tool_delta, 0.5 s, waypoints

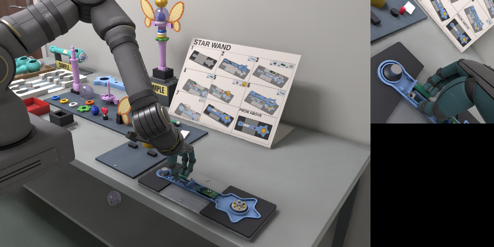R -9 491 744, 0 100 0, 64 -1 77, 16, tips 13 25 104, 21 54 106, 6 54 105. Base. Camera 527, 0 43 90, 100 0 0

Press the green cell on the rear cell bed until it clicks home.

R500500514500500500501t500500500i500500500m500502501 B500500500
